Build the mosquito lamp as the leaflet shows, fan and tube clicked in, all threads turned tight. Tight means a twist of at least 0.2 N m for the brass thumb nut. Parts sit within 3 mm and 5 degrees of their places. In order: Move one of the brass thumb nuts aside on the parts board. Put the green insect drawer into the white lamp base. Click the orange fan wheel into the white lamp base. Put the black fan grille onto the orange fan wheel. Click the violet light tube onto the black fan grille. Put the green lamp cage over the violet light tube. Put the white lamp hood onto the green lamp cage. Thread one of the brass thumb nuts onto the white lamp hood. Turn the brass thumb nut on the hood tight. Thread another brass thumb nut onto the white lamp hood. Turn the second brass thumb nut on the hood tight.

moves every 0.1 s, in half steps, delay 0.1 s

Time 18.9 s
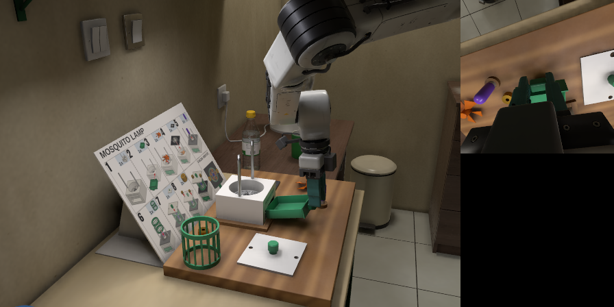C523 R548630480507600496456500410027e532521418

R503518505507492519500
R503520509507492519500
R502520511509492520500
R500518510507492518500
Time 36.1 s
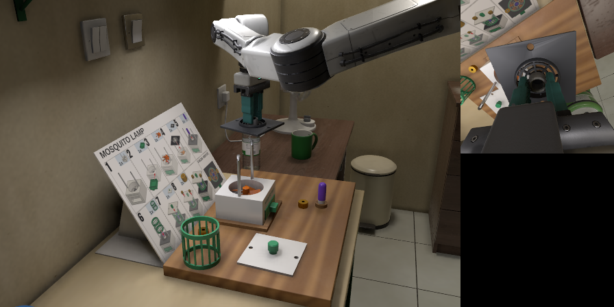C523 R510591524500600500569500572027e531538445

R486496420500606498500e503478427
R485500424500600500500
R488500431500592500500
R489502445500574500500
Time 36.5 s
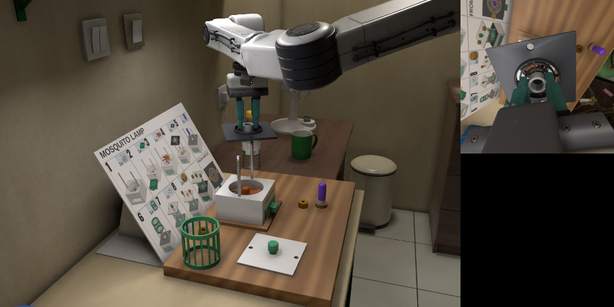C523 R507590507500600500600500505027e531534430

R491506458500556500500
R495512473498536500500
R499512486500520500500
R499508494500508500500
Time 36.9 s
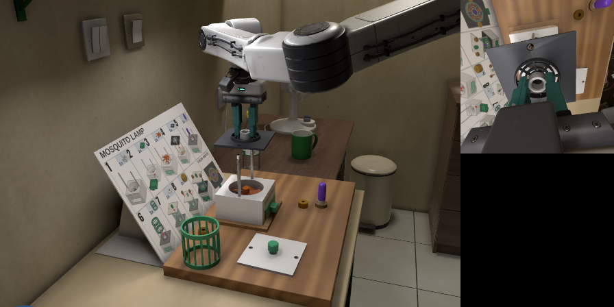C523 R505592499501600500595499469027e533533422

hold
hold
hold
R502504502
R502508502e500500502
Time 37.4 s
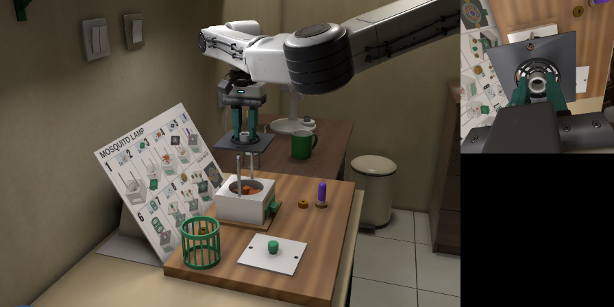C523 R505593498501600500594499467027e534533421

R500512502e500500502
R500510500e500500502
R500512500
R500512500
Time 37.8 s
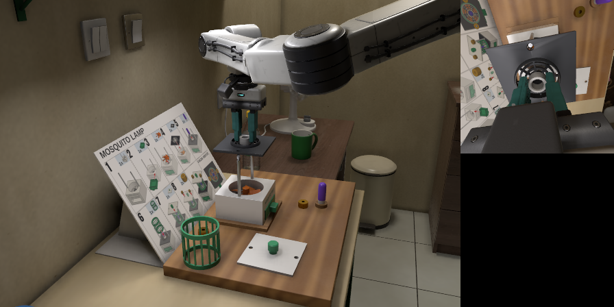C523 R505595499501600500594499467027e534534421

R500514500
R502516500
R502520500
R500520500
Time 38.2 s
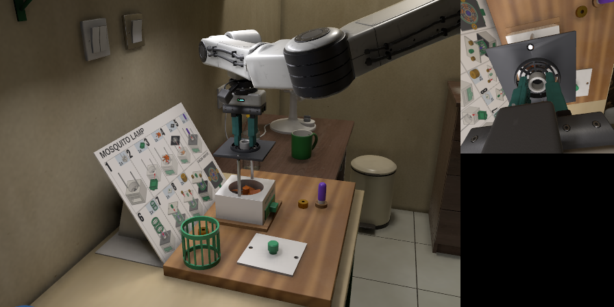C523 R505599499501600500594499467027e534535422

R500512500
hold
hold
hold
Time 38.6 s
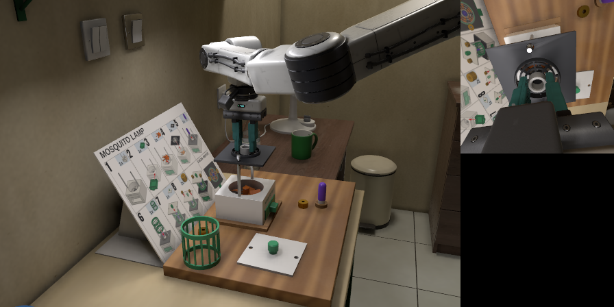C523 R505602499501600500594499467027e535537422

hold
R500522500
R500548500
R502566500
R502570500
